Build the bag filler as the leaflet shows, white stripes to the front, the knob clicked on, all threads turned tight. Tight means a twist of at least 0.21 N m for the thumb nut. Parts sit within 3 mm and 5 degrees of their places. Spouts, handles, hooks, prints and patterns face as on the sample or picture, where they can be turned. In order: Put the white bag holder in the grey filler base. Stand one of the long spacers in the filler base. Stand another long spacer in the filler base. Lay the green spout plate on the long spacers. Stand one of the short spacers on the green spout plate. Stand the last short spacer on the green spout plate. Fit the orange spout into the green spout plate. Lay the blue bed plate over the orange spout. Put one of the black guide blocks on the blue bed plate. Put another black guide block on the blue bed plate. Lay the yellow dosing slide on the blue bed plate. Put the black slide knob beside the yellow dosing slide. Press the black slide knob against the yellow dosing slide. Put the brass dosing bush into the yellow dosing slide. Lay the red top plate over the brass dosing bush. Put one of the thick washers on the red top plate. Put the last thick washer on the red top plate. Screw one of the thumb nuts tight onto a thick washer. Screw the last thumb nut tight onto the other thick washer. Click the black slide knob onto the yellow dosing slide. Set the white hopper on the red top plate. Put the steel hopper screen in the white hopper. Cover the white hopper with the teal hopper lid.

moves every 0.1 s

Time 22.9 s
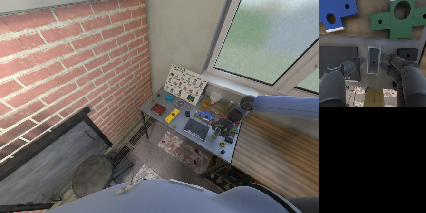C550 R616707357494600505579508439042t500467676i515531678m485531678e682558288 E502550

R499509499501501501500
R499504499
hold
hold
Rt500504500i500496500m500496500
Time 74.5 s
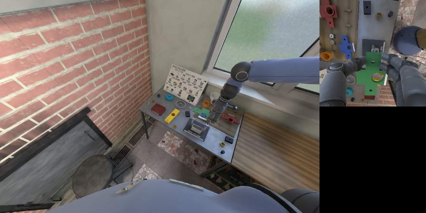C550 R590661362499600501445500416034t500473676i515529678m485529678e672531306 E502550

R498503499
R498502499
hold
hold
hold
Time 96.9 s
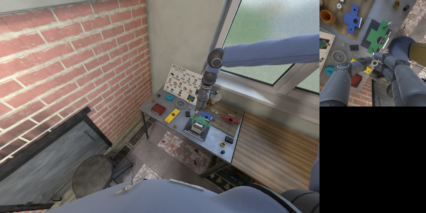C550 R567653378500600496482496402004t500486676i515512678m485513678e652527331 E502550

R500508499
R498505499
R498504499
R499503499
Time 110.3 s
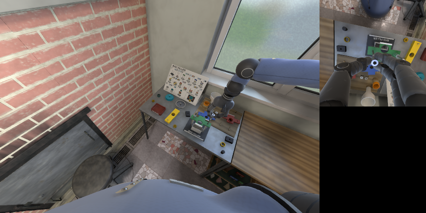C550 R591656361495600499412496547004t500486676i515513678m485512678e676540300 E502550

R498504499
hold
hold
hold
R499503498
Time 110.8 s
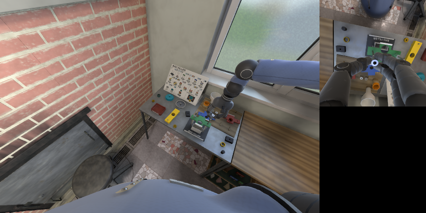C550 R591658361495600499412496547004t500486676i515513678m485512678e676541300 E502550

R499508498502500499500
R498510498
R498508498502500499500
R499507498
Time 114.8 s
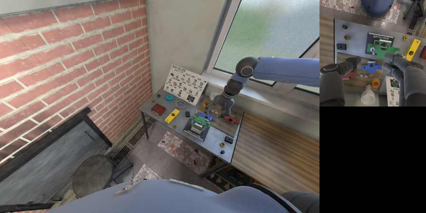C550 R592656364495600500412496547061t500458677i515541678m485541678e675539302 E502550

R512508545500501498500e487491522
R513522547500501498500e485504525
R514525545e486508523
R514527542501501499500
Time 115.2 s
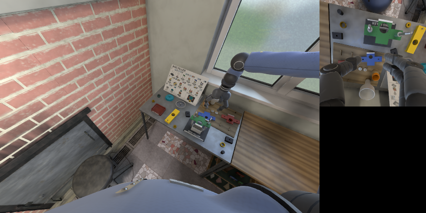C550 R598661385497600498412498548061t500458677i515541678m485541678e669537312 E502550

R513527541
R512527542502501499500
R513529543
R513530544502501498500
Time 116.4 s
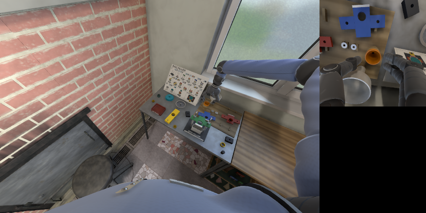C550 R614695430500600499414500551061t500458677i515541678m485541678e645557340 E502550

hold
hold
hold
hold
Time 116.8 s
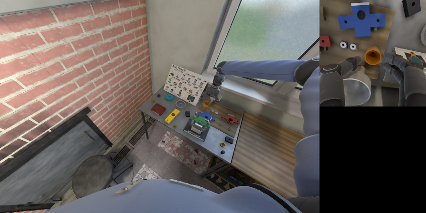C550 R614696431500600500414500551061t500458677i515541678m485541678e645557340 E502550

R499503499
R500507499t500501500i500499500
R500510499t500504500i500497500m500497500e493507505
R500511499t500501500i500499500m500499500
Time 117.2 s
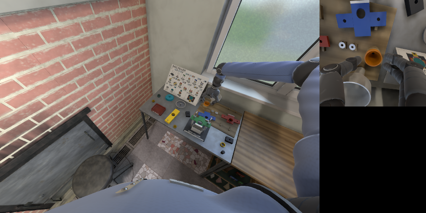C550 R614699431500600500414500551059t500458677i515540678m485541678e644559340 E502550

R499510499500500500500t500505499i500496499m500496499
R499507498t500499500i500500499m500500501
R499502499t500499500i500501500m500501500
Rm500501500
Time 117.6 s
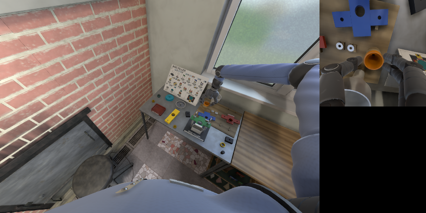C550 R614703431500600500414500551056t500460676i515539678m485539678e643561341 E502550

hold
Rt500504500i500496500m500496500
Rt500505500i500495500m500495500
Ri500495500
Rt500505500i500495500m500495500
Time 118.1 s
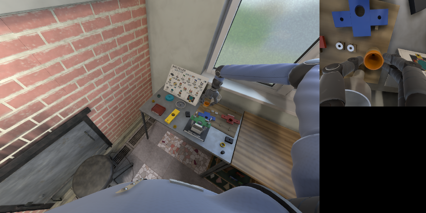C550 R614703431500600500414500551050t500463676i515536678m485535678e643561341 E502550

Rt500505500i500495500m500496500
Rt500501500i500499500m500500501
Rt500504499i500497499m500497499
Rt500509497i500493498m500493498
Rt500512497i500491498m500491498
hold
Rt500512497i500490498m500491498
hold
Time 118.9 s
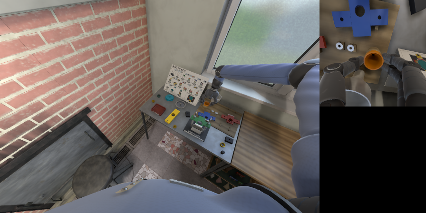C550 R614703431500600500414500551046t500466676i515534678m485534678e643561341 E502550

hold
R499492499
R499485499
R499479499
R498476499
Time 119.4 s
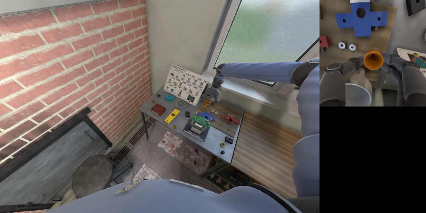C550 R614699430500600500414500551045t500466676i515534678m485534678e644559340 E502550

R499475499
R499476498
R498474498500498500500e501487501
R497471495500495500500e503483499
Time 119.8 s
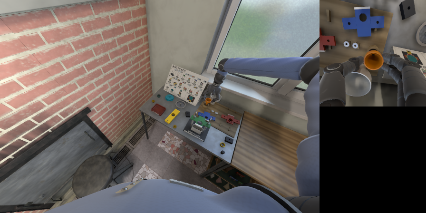C550 R614689430500600500414500550045t500466676i515534678m485534678e646553338 E502550

R492466486500490500500
R486463476499486500500
R481462467499484500500
R478467461499484500500
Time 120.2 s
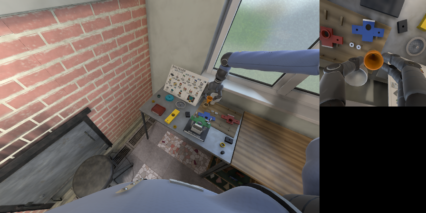C550 R610677424500600500407500537045t500466676i515534678m485534678e652544332 E502550

R475472457499485501500e516484482
R474475456499485501500e514484483
R474477455499485500500e513488484
R473478454499485500500e512491485
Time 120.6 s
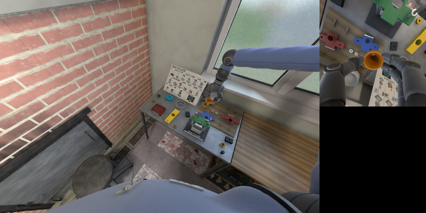C550 R599664404500600501401500512045t500466676i515534678m485534678e659537324 E502550

R472478453499485500500e509490487
R473479454499485501500e510490486
R472481454499485501500e508492488
R472485454499484500500e507495491
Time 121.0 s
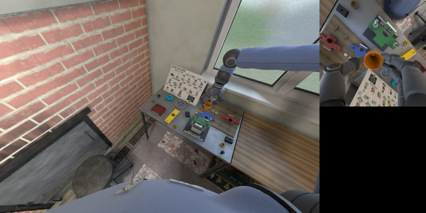C550 R588656385499600501400499490045t500466676i515534678m485534678e663532318 E502550

R472496452499481500500e503499495
R474506456499479501500
R481519468499481501500
R489527481499484500500
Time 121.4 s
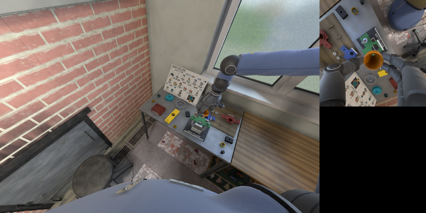C550 R578656370499600501406499466045t500466676i515534678m485534678e664532318 E502550

R494527490499489500500
R497518496499494501500
R499508499
hold
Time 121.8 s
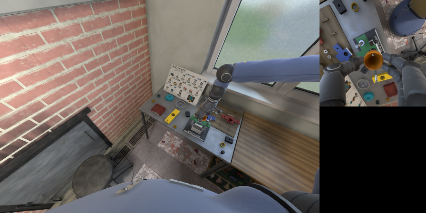C550 R576666366499600499412498453045t500466676i515534678m485534678e663537319 E502550

hold
hold
hold
hold
hold
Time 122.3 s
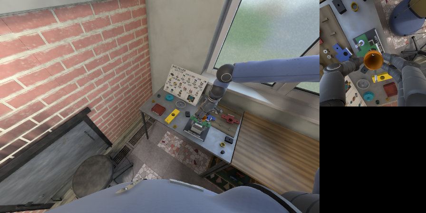C550 R576666366498600499412498453045t500466676i515534678m485534678e664537320 E502550

R498504498500500499500
R498509498e496503505
R498512499
R498512499
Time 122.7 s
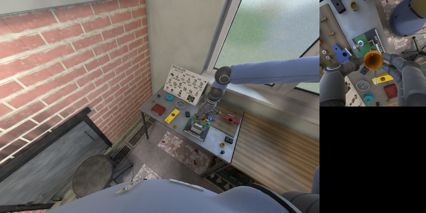C550 R576670366499600499412499453045t500466676i515534678m485534678e662538321 E502550

R499514498
R499513499
R499512499
R499510499
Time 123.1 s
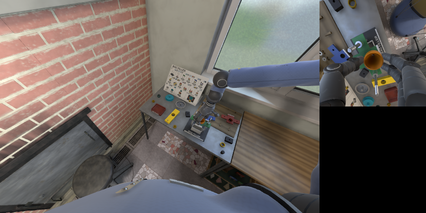C550 R576676366499600499412499453045t500466676i515534678m485534678e662542323 E502550

R499507499
R499505499
R499504499
R499503499
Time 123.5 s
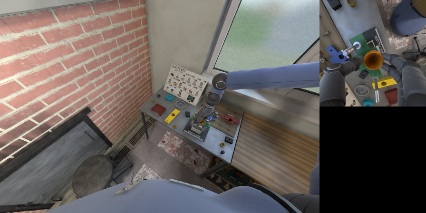C550 R576680366499600499412499453045t500466676i515534678m485534678e661544323 E502550

R499501499
hold
hold
R499501499
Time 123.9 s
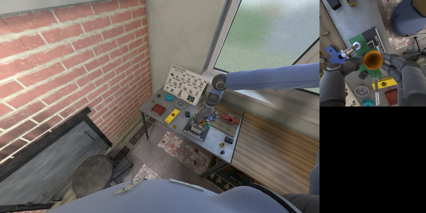C550 R576680366499600499412499453045t500466676i515534678m485534678e661544323 E502550

R499503499
R499502499
hold
hold
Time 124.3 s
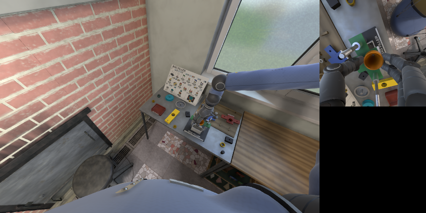C550 R576682366499600499412499453045t500466676i515534678m485534678e661545323 E502550

Rt500506499i500495499m500495499
Rt500501500i500499500m500499500
Rt500498500i500502500m500502500
Rt500497500i500503500m500503500
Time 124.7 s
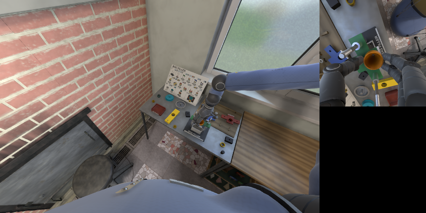C550 R576681366499600499412499453049t500464677i515535678m485535678e661545323 E502550

Rt500496500i500504500m500504500
hold
Rt500497500
hold
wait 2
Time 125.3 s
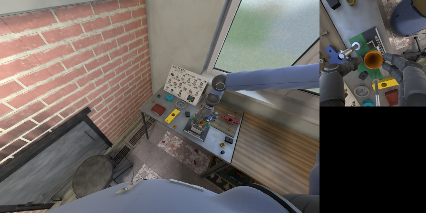C550 R576682366499600499412499453056t500460676i515538678m485538678e661545323 E502550

R499492499t500492500i500508500m500508500
R499484499500499499500t500483500i500517500m500517500e500490499
R500473501500497499500t500476500i500524500m500524500e504483495
R502464503500494500500t500481500i500519500m500520500e504481492
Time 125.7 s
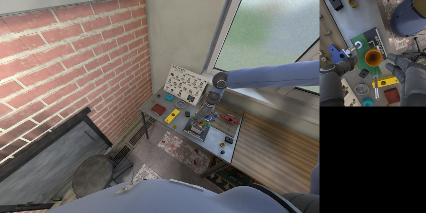C550 R576676366500600499413499451085t500445677i515553678m485553678e661541323 E502550

R510460511500490500500e507480488
R519464521500486500500e509482486
R527480531500485500500i500502500e505490491
R532499536500487499500e502499497
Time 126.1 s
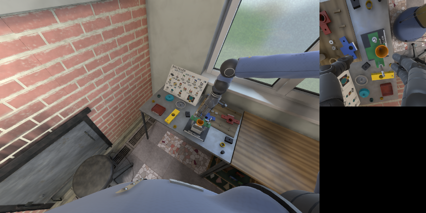C550 R582663373499600499421499438107t500434677i515564678m485564678e665534318 E502550

R533512539500488499500e499505502
R532519538501489499500e497509505
R529526533501490499500e497514507
R527532530501490499500e496516509
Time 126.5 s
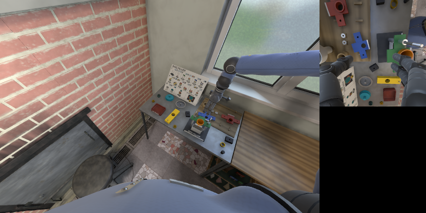C550 R596668389499600499433499426108t500434677i515564678m485564678e663536320 E502550

R523540525502489500500e492519512
R519545521502489499500
R513548515502489499500
R509550510501489499500
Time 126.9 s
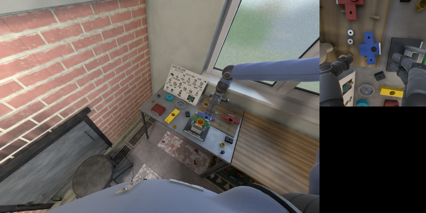C550 R607689400500600499448499415108t500434677i515564678m485564678e659544325 E502550

R504547505501491500500
R501539502502493500500e497535503
R500527499502495500500
R499518497501497500500
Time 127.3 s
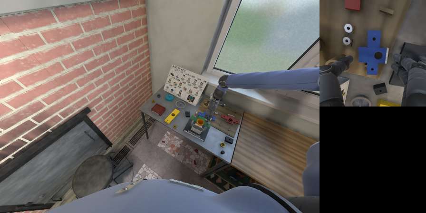C550 R609706401500600499458499409108t500434677i515564678m485565678e657556328 E502550

R498507499
hold
hold
hold
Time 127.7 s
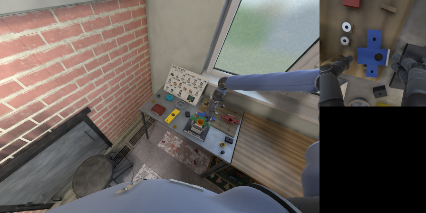C550 R608708402500600500459500409108t500434677i515564678m485565678e657557328 E502550

hold
R499503499
R499507499t500501500
R499510498t500505500i500498500m500497500
R499511498t500501500i500499500m500499500
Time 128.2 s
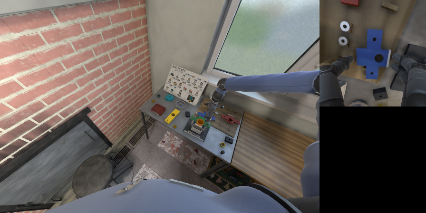C550 R608711402500600500458500409106t500436677i515564678m485564678e656559329 E502550

R499510498t500504500i500497500m500497500
R499507499t500498500i500499500m500499500
Rm500500499
R499500499t500498500i500501500m500501500
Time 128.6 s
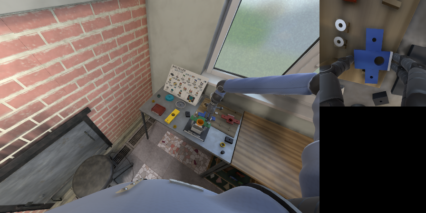C550 R608715401500600500458500409104t500436677i515562678m485562678e655561329 E502550

hold
Rt500505500i500495500m500494500
Rm500495500
Rt500505500m500495500
Rt500498500i500495500m500499500
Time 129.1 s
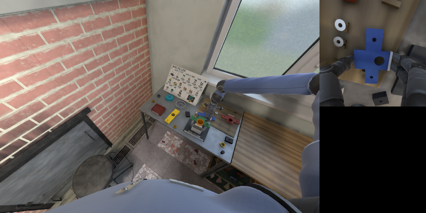C550 R608715401500600500458499409099t500439677i515561678m485559678e655562329 E502550

Ri500495500
Ri500495500
Ri500495500
Ri500494500
hold
Ri500494500
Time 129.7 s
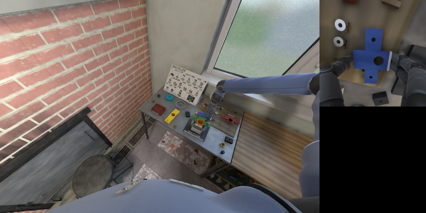C550 R608715401500600500458500409099t500436677i515558678m485559678e655562329 E502550

Rt500513500i500491500m500491500
Rt500525499i500483500m500482500
Rt500534496i500475498m500475498
Ri500474498
Rt500533496i500472498m500474498
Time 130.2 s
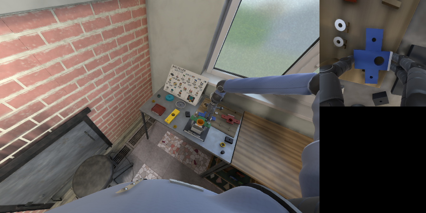C550 R608715401500600500458499409094t500441677i515557678m485557678e655562329 E502550

hold
hold
R500492499
R500485499
R499474499500501499500
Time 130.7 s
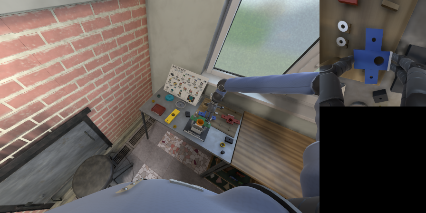C550 R609712401500600500458500409094t500441677i515557678m485557678e656560328 E502550

R499465499500502499500e504481497
R498454500500502500500
R499448499500502500500
R498444498500502500500
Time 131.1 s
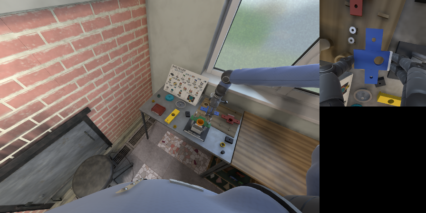C550 R608692401500600501455501410094t500441677i515557678m485557678e660550325 E502550

R496445496499502500500e506475492
R493444493499503500500e506474491
R488446488499503500500e506476490
R482450481499503500500
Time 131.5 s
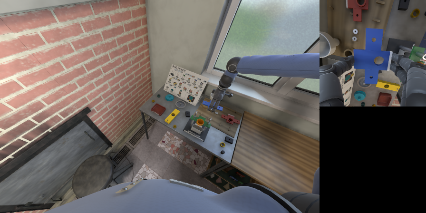C550 R605670398500600501452500412094t500441677i515557678m485557678e664539319 E502550

R477457474499503500500
R470466468499503500500
R465475464499503500500
R463484461499503500500e499493500
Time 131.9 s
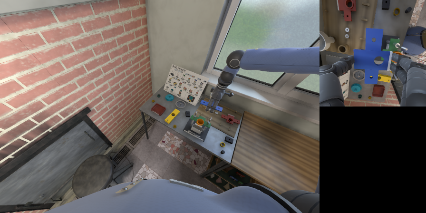C550 R594658387500600501449500414094t500441677i515557678m485557678e666534315 E502550

R464489461499503500500
R467493464499502500500
R471497469499502500500
R479501479
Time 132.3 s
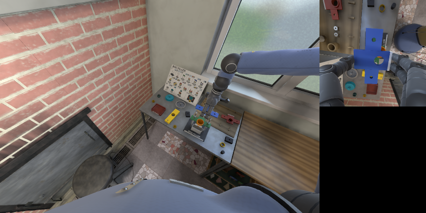C550 R580656371500600501445501416094t500441677i515557678m485557678e665533317 E502550

R488505487
hold
R498500497
hold
